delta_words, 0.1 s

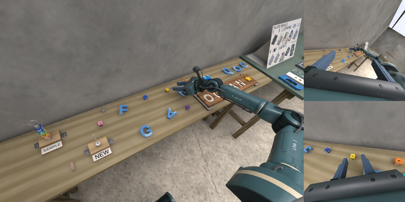R 190 562 580, -66 57 48, 58 -1 81, 40. L -220 294 -2, 50 7 86, 81 -38 -44, 110. Base. Camera 632, 7 77 63, 100 -9 0

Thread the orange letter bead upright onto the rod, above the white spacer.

R right 40 away 38 cw 8 L right 0 B500500500
